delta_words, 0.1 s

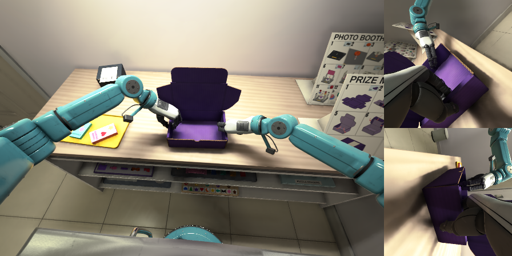R 145 531 387, -11 78 62, -99 -12 -2, 3, tips 20 53 123, 21 72 125, 6 70 131. L -84 512 379, 1 100 7, -100 1 4, 4, tips 16 -35 124, 21 -54 125, 5 -55 124. Base. Head 5 54. Camera 563, 0 81 58, 100 0 0

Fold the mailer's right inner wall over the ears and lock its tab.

R left 2 down 2 away 2 tipaway 0 close 3t501533479i499493499m500467486 L left 2 down 5 near 2 tipaway 0 open 1t500501500i500499500m500499500 B500500500 E500500
